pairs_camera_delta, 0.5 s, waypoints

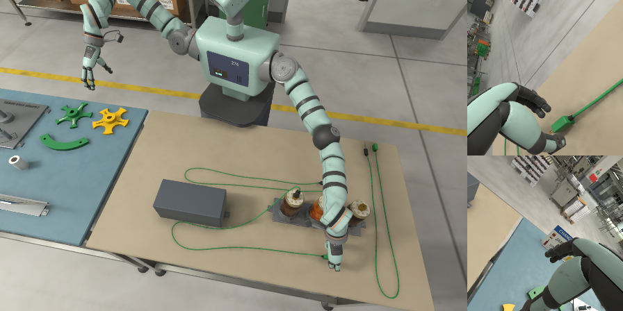R -485 -279 888, -1 54 84, -43 75 -50, 81, tips 13 -10 103, 18 89 104, 3 90 105. L 324 334 818, 20 39 90, -7 -91 41, 38, tips 13 -14 104, 18 -64 105, 4 -65 105. Base. Camera 916, 1 -54 -84

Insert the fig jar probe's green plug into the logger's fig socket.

R: position x=+0 y=+0 z=+0 rotation rx=+0.0 ry=+0.0 rz=+0.0 | L: position x=+1 y=+0 z=+27 rotation rx=-0.6 ry=+0.4 rz=-0.3 grip=-1 thumb thumb_x=+0 thumb_y=+0 thumb_z=+0 index index_x=+0 index_y=+0 index_z=+0 middle middle_x=+0 middle_y=+0 middle_z=+0 | base forward=+0 left=+0 turn_left=+0.0
